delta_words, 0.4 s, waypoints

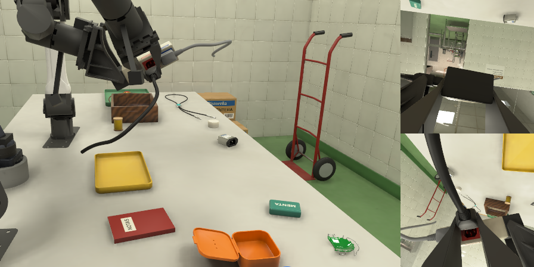R -92 109 720, 23 64 73, -88 45 -12, 27. L -173 129 789, 94 28 19, -18 -7 98, 60. Camera 358, 1 31 95, 100 -4 0

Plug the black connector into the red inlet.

R right 2 up 8 tipright 1 close 10 L right 0 tipaway 0 close 10
